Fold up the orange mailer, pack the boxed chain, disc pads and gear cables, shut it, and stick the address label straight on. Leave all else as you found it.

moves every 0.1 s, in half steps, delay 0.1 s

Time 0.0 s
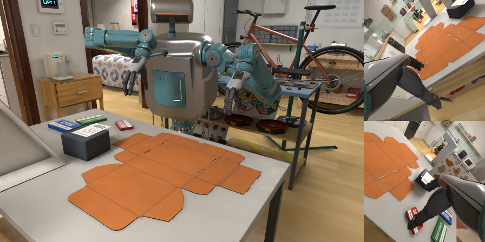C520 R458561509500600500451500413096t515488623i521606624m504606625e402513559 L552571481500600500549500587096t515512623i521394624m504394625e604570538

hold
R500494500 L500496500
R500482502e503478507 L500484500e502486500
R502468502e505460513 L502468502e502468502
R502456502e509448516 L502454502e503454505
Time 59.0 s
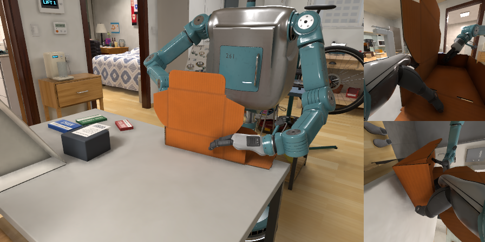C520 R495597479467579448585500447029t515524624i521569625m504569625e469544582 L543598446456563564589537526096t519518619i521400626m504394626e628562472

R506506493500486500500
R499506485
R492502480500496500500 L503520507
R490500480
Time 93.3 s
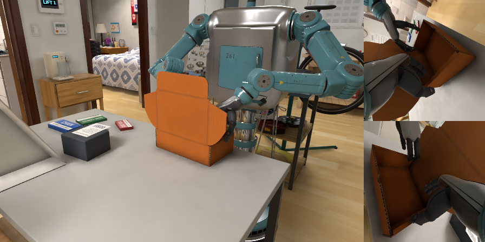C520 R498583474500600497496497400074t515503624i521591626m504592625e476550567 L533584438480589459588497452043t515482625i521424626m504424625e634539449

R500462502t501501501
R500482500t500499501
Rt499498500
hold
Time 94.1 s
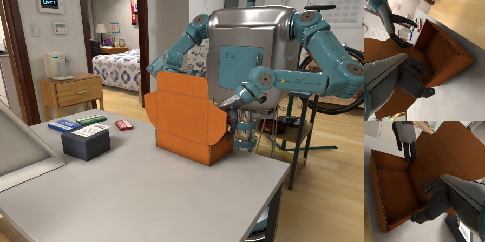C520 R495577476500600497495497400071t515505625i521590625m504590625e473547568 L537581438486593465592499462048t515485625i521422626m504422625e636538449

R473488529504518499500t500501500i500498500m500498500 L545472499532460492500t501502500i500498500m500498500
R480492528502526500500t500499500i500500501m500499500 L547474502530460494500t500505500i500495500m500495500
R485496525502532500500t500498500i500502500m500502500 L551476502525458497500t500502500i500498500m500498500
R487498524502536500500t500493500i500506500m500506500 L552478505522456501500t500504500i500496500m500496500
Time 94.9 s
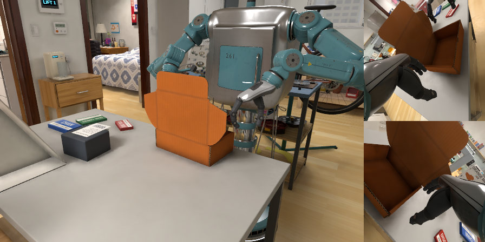C520 R488574488500600499453500412087t515496625i521598626m504597626e474550574 L560571440500600498597501524064t515492625i521414626m504414625e655532452

R473502529502534500500t500496500m500504500
R451504541500522500500t500496499i500504499m500504499e483488541 L500500498
R426506550502512500500m500502500
R408504548504504503500i500501500
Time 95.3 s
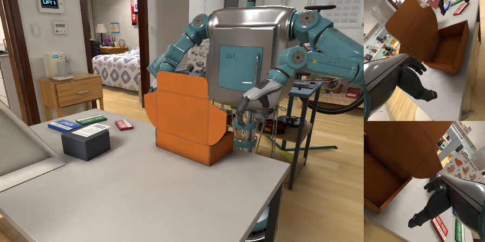C520 R478575496500600500438500422096t515491624i521603625m504602625e472548582 L561570441500600500596500529065t515493625i521413626m504414625e656532452

R400502538505500505500m500501500
R395500531505500507500
R394498527505500507500
R395498525505500507500
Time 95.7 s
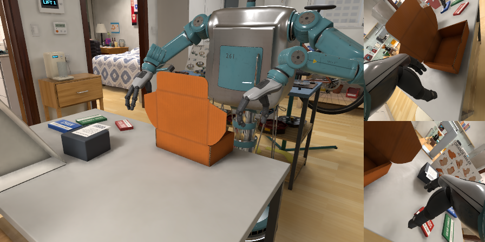C520 R456575504496600504438501422096t515491624i521603625m504603625e466540593 L561570440500600499596500529065t515493625i521413626m504414625e656532452

R395498523505500507500
R395498523505500507500
R395500523505500507500
R395498525505500507500
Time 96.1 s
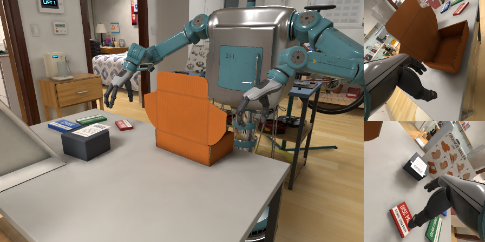C520 R434575509492599508438501422096t515491624i521603625m504603625e464534596 L561570440500600499596500529065t515493625i521413626m504414625e656532452

R395498525505500507500
R395498523505500507500
R393498523505500507500
R395498523505500507500
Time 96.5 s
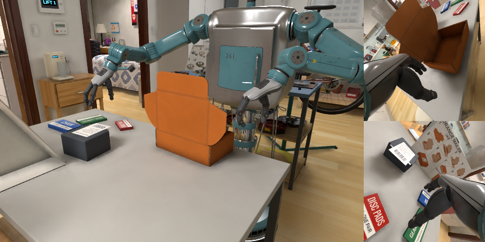C520 R411574515487599511438501422096t515491624i521603625m504603625e461531594 L561570440500600499596500529065t515493625i521413626m504414625e656532452

R395498523504500509500
R395498523504500509500
R401500522505502507500
R440500514503500505500
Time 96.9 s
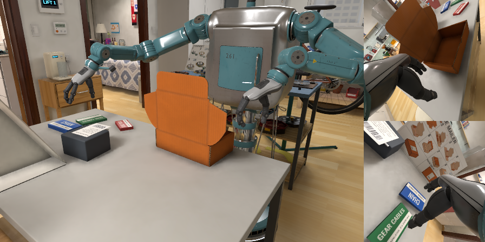C520 R388574520483597515438501422096t515491624i521603625m504603625e459528585 L561570441500600499596500529065t515493625i521413626m504414625e656532452

R481500504
hold
hold
B500499501
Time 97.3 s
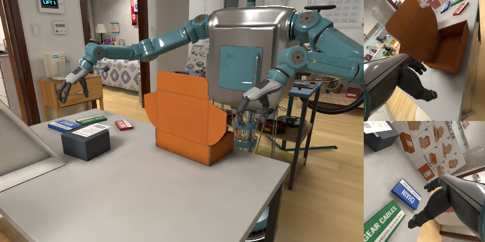C520 R386574521482597515438501421096t515491624i521603625m504603625e459528584 L561570441500600499596500529065t515493625i521413626m504414625e656532452

B501490508
B504476519
R496504501 B506464529
B507460531
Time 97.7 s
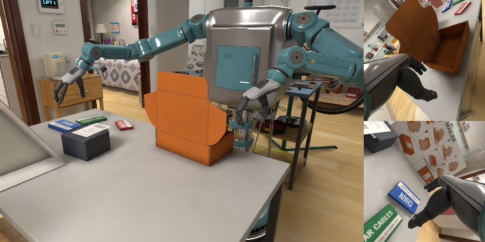C520 R380574515481597514442500418096t515491624i521603625m504603625e450528582 L559570443500600499594500533065t515493625i521413626m504414625e653532460

B505467525
B503484513
hold
hold
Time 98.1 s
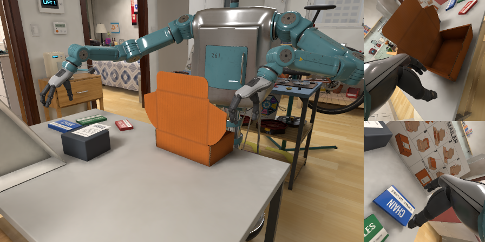C520 R374574509481597513446501416096t515491624i521603625m504603625e441528579 L556570446500600499593500538065t515493625i521413626m504414625e650532467

hold
hold
hold
hold
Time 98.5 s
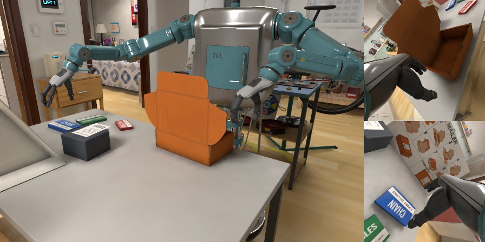C520 R375574509480597513446501416096t515491624i521603625m504603625e441528579 L557570446500600499593500538065t515493625i521413626m504414625e650532467

hold
hold
R497544504
R495580505500502502500
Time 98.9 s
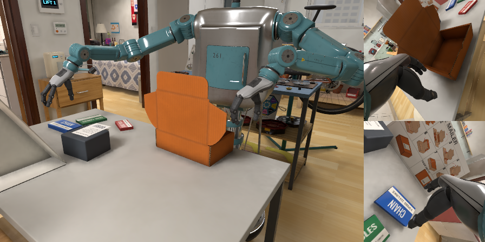C520 R374577509480597513446500416096t515491624i521603625m504603625e442529578 L557570446500600499593500538065t515493625i521413626m504414625e650532467

R497564504
hold
R500500500
hold
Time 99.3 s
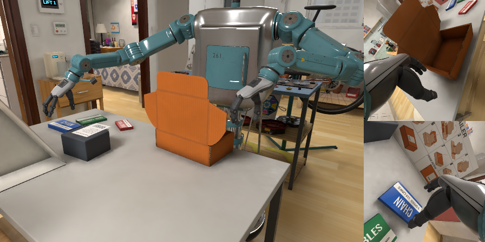C520 R374585510480597513445500416096t515491624i521603625m504603625e443531577 L557570446500600499593500538065t515493625i521413626m504414625e650532467

R500506498t500502500i500498500m500498500
R505532497
R507560497t500504501m500497500
R506566499t500504501i500499500m500499500
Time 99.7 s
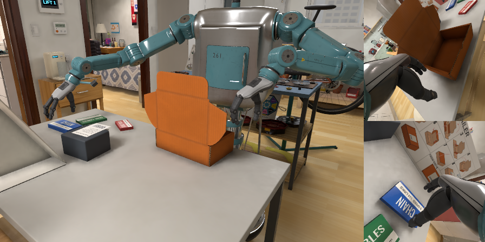C520 R375592509480597513445500416093t515493624i521601625m504601625e444534576 L557570446500600499593500538065t515493625i521413626m504414625e650532467

R502558500t500508501i500495501m500498500
R500540500t500501500i500499500m500499500
R500524500t500507501i500495501m500496500
R500512500t500498499i500499499m500498500
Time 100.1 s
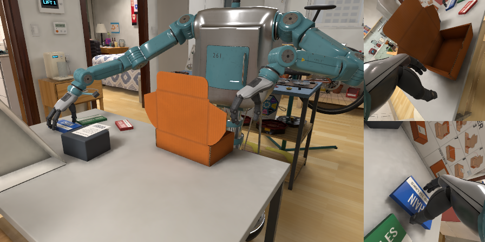C520 R375601509480597513445500416085t515499625i521598626m504599625e447536572 L557570446500600499593500538065t515493625i521413626m504414625e650532467

Rt500504500i500498500m500498500
Rt500496499i500502499
Rt500501500i500498500m500497500
Rt500504500i500492500m500492500
Rt500510500i500489500m500489500
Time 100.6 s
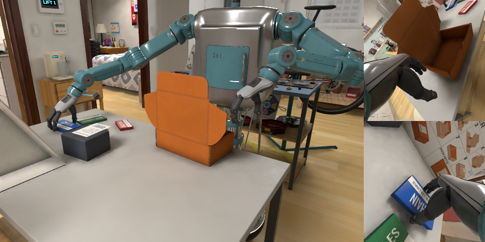C520 R375602509480597513445500416078t515500625i521593625m504594625e447536572 L557570446500600499593500538065t515493625i521413626m504414625e650532467

Rt500504500i500498500m500499500
Rt500510501i500497501m500501500
Rt501518500i500492501m500498500
Rt501518500i500489501m500496500
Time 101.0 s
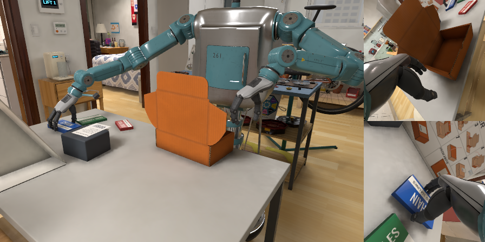C520 R375602509480597513445500416071t515505625i521591626m504591625e447536572 L557570446500600499593500538065t515493625i521413626m504414625e650532467

Rt501518499i499486500m500493500
Rt501518499i499485500
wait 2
R509454498i500486500
R525412497
R556412495
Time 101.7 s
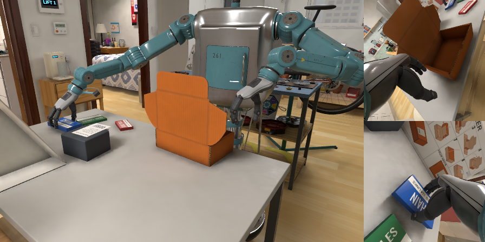C520 R377593509479597513445500416070t515505625i521590626m504590625e445535578 L557570446500600500593500538065t515493625i521413626m504414625e650532467

R589440494
R608466490500502498500
R615478489e502504541
R617484490e504506529
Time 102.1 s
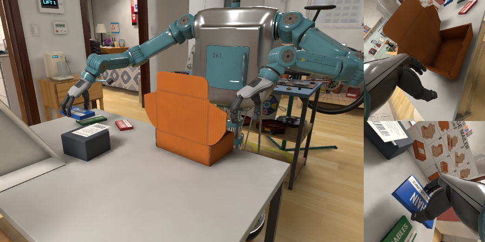C520 R398584507480597513445500417070t515505625i521590626m504590625e445536589 L557570446500600500593500538065t515493625i521413626m504414625e650532467

R617484490e508510518
R617486490e511516506
R617486490e511520496
R617486488500502498500e513524486
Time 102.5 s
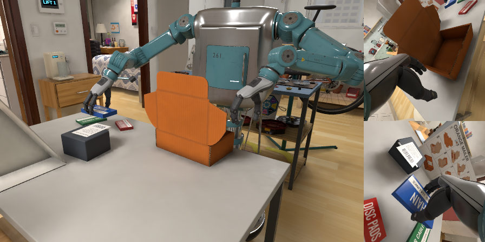C520 R422581505480597513445500417070t515505625i521590626m504590625e447539592 L557570446500600500593500538065t515493625i521413626m504414625e650532467

R617484488
R617484490
R617486490
R615486487
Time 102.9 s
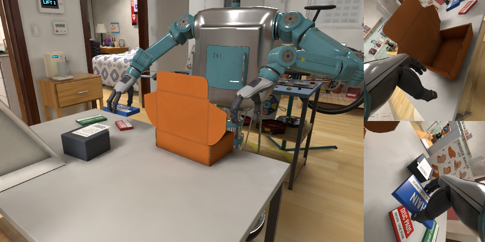C520 R447579502480597513444500417070t515505625i521590626m504590625e451545585 L557570446500600499593500538065t515493625i521413626m504414625e650532467

R615484487
R614486483500502500500
R613486477
R608488463500504500500e556524409
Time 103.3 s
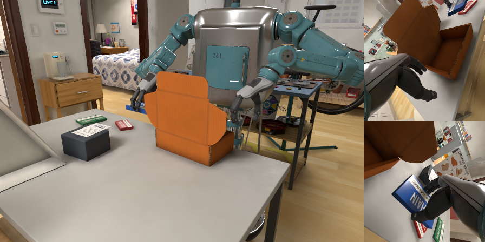C520 R471576498480597513443499418070t515505625i521590626m504590625e460553572 L557570446500600499593500538065t515493625i521413626m504414625e650532467

R602490452500506498500e549504400
R586492449500506498500e509458398
R567494453500504500500e487432405
R552498456502504500500e497436418
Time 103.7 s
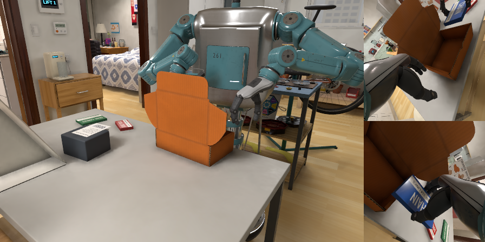C520 R489574488480597514440499420070t515505625i521590626m504590625e464547551 L557570446500600499593500538065t515493625i521413626m504414625e650532467

R562498446e527456420
R578498430500502498500e558474420
R584504421e579488426
R580510421498502500500e585490436
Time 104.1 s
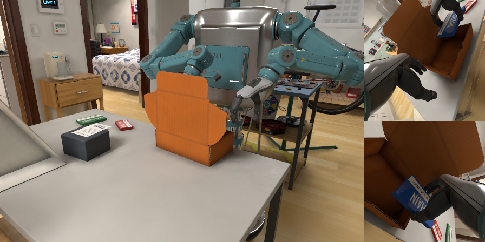C520 R505575474481597516438500421070t515505625i521590626m504590625e475541534 L557570446500600499593500538065t515493625i521413626m504414625e650532467

R568518430e576488448
R553524442e556478458
R532518464e530480476
hold
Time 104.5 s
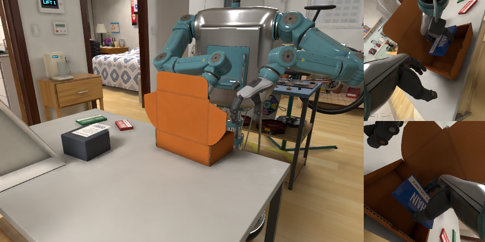C520 R516579462480597515437500422070t515505625i521590626m504590625e488537525 L557570446500600499593500538065t515493625i521413626m504414625e650532467

hold
hold
R498534498e496500501
R499570496t499519499e498498500
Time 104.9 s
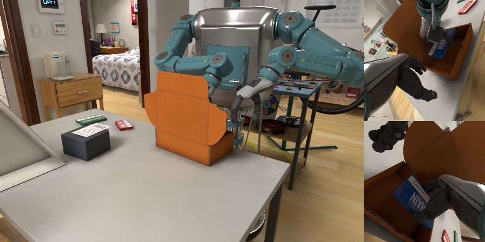C520 R516582461481597515438499422070t515505625i521590626m504590625e488537525 L557570446500600499593500538065t515493625i521413626m504414625e650532467

R495586497e504504501
R496580497e511514504
R498560500500500498500
R500538498t501514500i499490500m500495500
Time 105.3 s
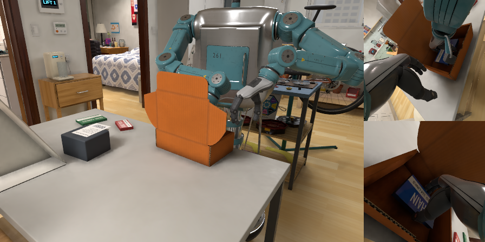C520 R515599461481597515438500422070t514505625i521590626m504590625e490539525 L557570446500600499593500538065t515493625i521413626m504414625e650532467

R500518500t500505500i500497500m500498500
Rt500499500i500501500m500501500
Rt500499500i500501500
Rt500498500i500502500m500502500
Rt500498500i500502500m500503500
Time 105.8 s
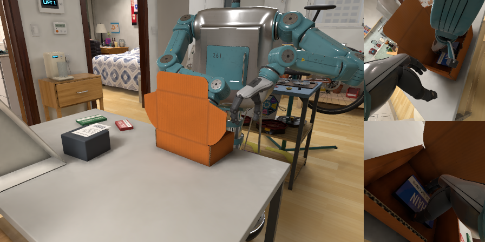C520 R515601461481597515438500422076t515502625i521593626m504593626e490540526 L557570446500600499593500538065t515493625i521413626m504414625e650532467

Rt500497500i500503500m500504500
Rt500497500
Rt500497500
Ri500501500
Rt501498500
Ri500501500
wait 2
R497454504490500488500
